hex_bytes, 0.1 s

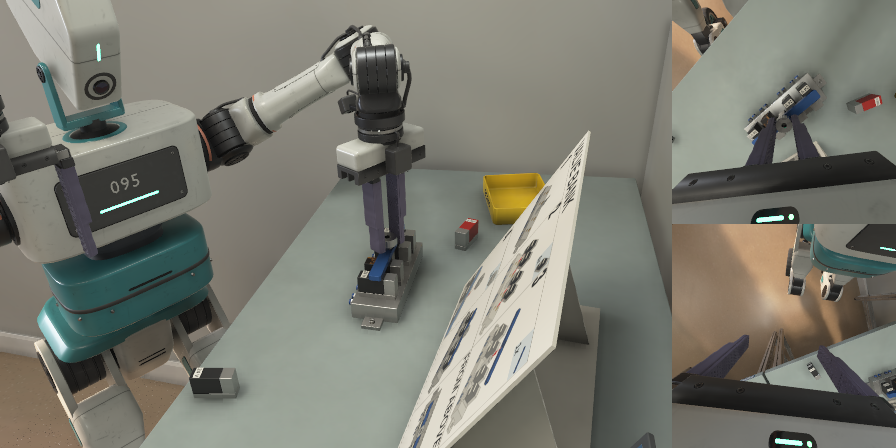R -396 338 585, 0 100 0, 77 0 64, 128. L 37 448 774, 0 100 -1, 78 0 62, 29. Base. Camera 532, -4 47 88, 100 9 0

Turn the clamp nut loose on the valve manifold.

8008008008008008000007FC8017FC7FC7FF52BFFF800800800
